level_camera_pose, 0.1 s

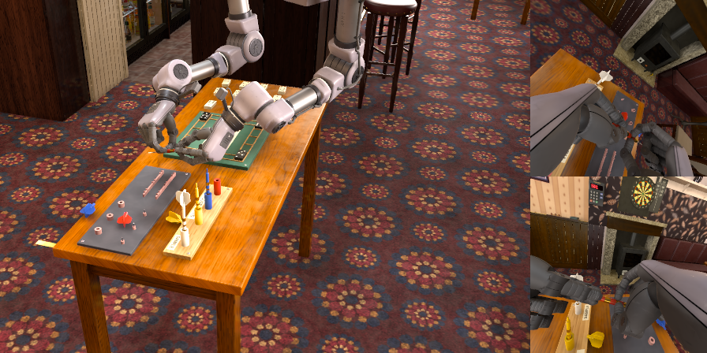R -236 751 1329, 23 87 -43, -64 -19 -74, 0, tips 15 37 109, 21 53 110, 5 45 62, -12 43 56, -28 40 51. L -194 730 1314, -91 34 25, -2 -63 78, 0, tips 15 -39 124, 21 -51 126, 5 -53 126, -12 -43 56, -28 -40 51. Base. Camera 940, 1 52 85, 100 -2 0
R441688582523587457436481426000t500500500i500500500m500500500r500500500l500500500 L452682579409534525498437578000t500500500i500500500m500500500r500500500l500500500 B500500500

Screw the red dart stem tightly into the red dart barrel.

Rt504514493i499485489 L452682579409533525498436577000t500499499i500501499r500499500l500501501
